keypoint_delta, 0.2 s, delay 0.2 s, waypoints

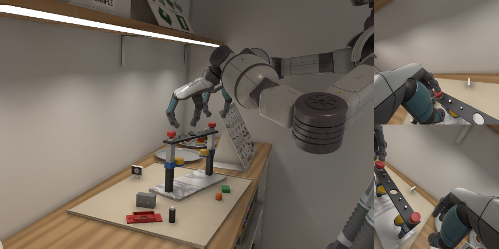R 135 233 1479, 1 100 0, -98 1 22, 42, tips 21 27 153, 34 89 155, 9 89 154. L 3 228 1222, -3 98 18, 97 -1 26, 42, tips 21 -27 153, 33 -91 155, 9 -88 154. Base. Camera 1327, 1 19 98, 100 -5 0

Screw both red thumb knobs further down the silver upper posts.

R487510461497500504504500495t500500500i500500500m500500500 L464507511502505468511504468t500499500i500502500m500499500 B500500500
